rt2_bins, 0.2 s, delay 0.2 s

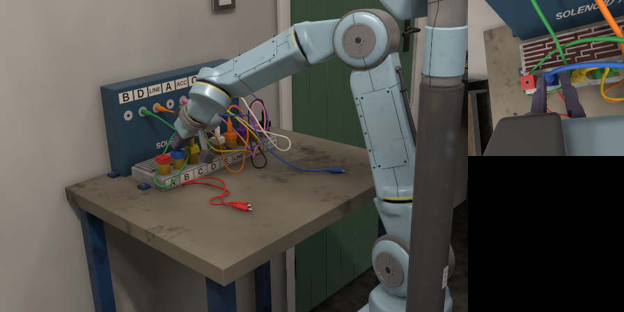R 596 105 99, 69 1 -72, 1 -100 -1, 21. Camera -374 836 504, 69 -64 -34, -70 -72 -5

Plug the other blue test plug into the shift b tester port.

0 107 111 136 114 153 132 180
